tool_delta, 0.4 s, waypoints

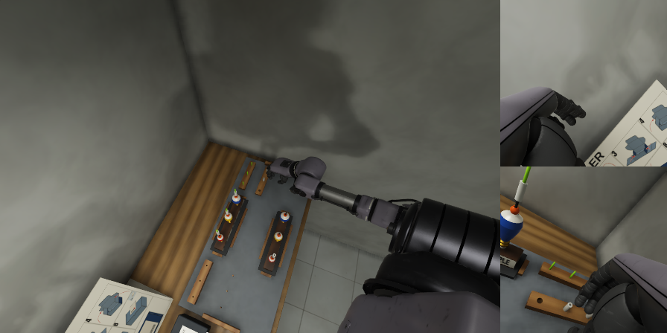R 107 862 432, -6 100 4, -78 -7 62, 24, tips 15 27 124, 22 67 126, 5 67 125, -11 40 66, -27 38 59. L -434 592 -174, 0 100 0, 81 0 -58, 96, tips 15 12 123, 26 -105 124, 5 -106 125, -16 -106 122, -40 -102 103. Base. Head -54 60. Camera 987, 0 87 50, 100 0 0

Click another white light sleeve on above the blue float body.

R439561550498499486497t500502500i500498500m500498500r500500500l500500500 L500500500t500500500i500500500m500500500 B500500500
